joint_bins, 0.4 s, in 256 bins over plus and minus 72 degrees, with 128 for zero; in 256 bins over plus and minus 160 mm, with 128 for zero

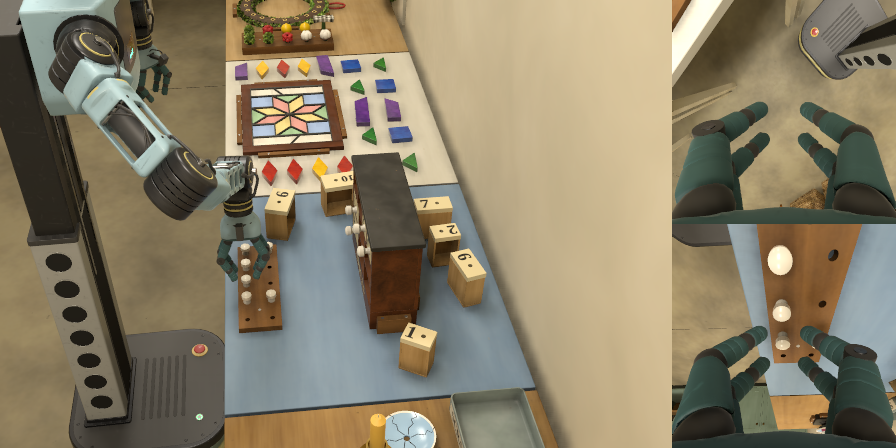R joints 55 51 -107 113 43 -78 80, 307 -248 76, 1 -28 -96, 100 -3 2, 31, tips 19 -24 131, 19 24 131, -19 23 131, -19 -23 131. L joints 8 115 -96 131 -3 -12 135, 91 423 135, 7 -7 -99, -72 -70 0, 30, tips 19 23 131, 19 -23 131, -19 -23 131, -19 23 131. Torso joints 897. Base. Camera 345 -1480 1215, 10 76 -64, 99 -13 0

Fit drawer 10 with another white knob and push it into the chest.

127 127 128 126 128 129 127 72 128 128 128 128 128 128 128 128 128 128 128 128 128 128 128 128 128 128 128 70 128 128 128 128 128 128 128 128 128 128 128 128 128 128 128 128
